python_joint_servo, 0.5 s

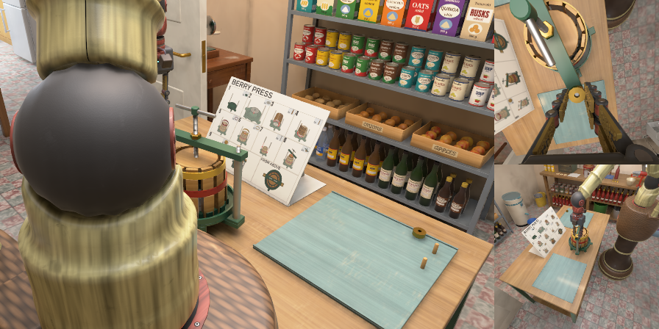R joints -45 35 25 70 0 49 -28, 524 490 268, 0 0 -100, -96 29 0, 31. Torso joints 396. Base. Camera -144 -268 678, 72 50 -48, 59 -81 4
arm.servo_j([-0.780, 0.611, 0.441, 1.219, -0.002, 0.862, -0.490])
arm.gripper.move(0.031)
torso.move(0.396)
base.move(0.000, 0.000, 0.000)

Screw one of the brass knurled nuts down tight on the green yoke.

arm.servo_j([-0.778, 0.608, 0.445, 1.221, 0.007, 0.858, 0.610])
arm.gripper.move(0.022)
